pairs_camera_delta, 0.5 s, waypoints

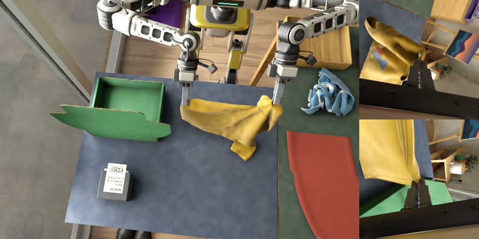R 19 -62 985, -7 90 42, -7 42 -91, 4. L 312 -63 899, -7 91 42, -7 42 -91, 4. Base. Camera 1220, 0 -29 -96

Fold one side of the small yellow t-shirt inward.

R: position x=+1 y=+52 z=-24 rotation rx=-0.7 ry=+0.2 rz=+0.0 grip=-3 | L: position x=-1 y=+12 z=-8 rotation rx=-0.4 ry=-0.2 rz=+0.0 grip=-3 | base forward=+0 left=+0 turn_left=+0.0
